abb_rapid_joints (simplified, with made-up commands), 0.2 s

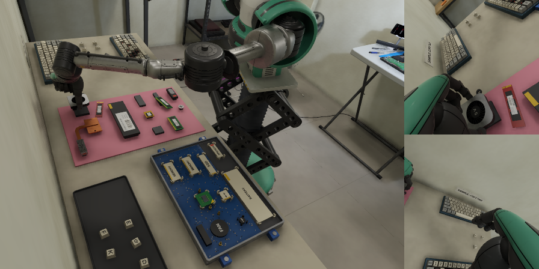R joints 109 41 -70 113 -109 99 -113, 490 -86 290, 0 0 -100, 100 0 0, 96, tips 15 -12 123, 21 106 124, 4 106 125, -13 107 122, -28 104 102. L joints 93 34 -89 50 120 -65 -62, 656 190 60, 0 0 -100, -34 94 0, 32, tips 15 -14 124, 15 -80 126, 6 -44 65, -10 -41 58, -21 -39 53. Torso joints 216. Base. Camera 464 945 620, -21 -71 -67, -98 17 14
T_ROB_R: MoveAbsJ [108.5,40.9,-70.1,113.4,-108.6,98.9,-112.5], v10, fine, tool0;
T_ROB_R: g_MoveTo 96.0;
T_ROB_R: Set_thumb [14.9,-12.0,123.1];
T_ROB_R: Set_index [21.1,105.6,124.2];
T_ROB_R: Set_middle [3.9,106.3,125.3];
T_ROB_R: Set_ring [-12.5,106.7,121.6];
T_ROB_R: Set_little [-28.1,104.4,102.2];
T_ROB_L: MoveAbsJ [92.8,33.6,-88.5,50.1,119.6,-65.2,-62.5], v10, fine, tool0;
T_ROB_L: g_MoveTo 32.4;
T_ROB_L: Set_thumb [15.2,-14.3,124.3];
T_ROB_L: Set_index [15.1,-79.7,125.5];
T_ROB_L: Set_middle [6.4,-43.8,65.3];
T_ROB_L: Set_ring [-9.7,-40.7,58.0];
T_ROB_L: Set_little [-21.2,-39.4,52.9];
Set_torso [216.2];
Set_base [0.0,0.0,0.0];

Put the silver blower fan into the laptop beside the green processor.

T_ROB_L: MoveAbsJ [92.9,33.6,-88.5,50.0,119.6,-65.2,-62.4], v10, fine, tool0;
T_ROB_L: g_MoveTo 18.0;
T_ROB_L: Set_thumb [16.3,-32.8,121.5];
T_ROB_L: Set_index [16.7,-61.8,122.7];
T_ROB_L: Set_middle [6.4,-43.8,63.0];
T_ROB_L: Set_ring [-9.9,-41.0,57.4];
T_ROB_L: Set_little [-21.2,-40.4,51.5];
Set_base [0.1,0.1,0.0];
